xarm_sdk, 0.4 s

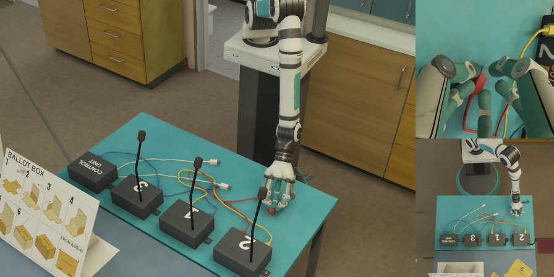R 574 344 810, 64 17 -75, 53 -80 27, 27, tips 0 -22 146, 20 -7 147, 13 17 147, -12 17 147, -20 -7 147. Base. Camera 1689 801 2053, -65 -42 -63, -54 84 -1
arm.set_servo_cartesian([573.8, 344.1, 810.4, 160.3, -36.9, 45.6])
arm.set_gripper_position(145)
arm.move_thumb(0.0, -21.7, 146.4)
arm.move_index(20.3, -6.6, 146.7)
arm.move_middle(12.8, 17.3, 146.8)
arm.move_ring(-12.4, 17.3, 146.7)
arm.move_little(-20.1, -6.5, 146.8)
base.move(0.0, 0.0, 0.0)

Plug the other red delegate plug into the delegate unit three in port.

arm.set_servo_cartesian([578.0, 342.8, 811.4, 169.6, -39.3, 43.9])
arm.set_gripper_position(206)
arm.move_thumb(0.0, -25.7, 146.4)
arm.move_index(24.3, -7.6, 146.7)
arm.move_middle(15.8, 21.3, 146.8)
arm.move_ring(-17.5, 22.5, 146.7)
arm.move_little(-25.1, -8.5, 146.8)
base.move(0.2, 0.0, 0.0)
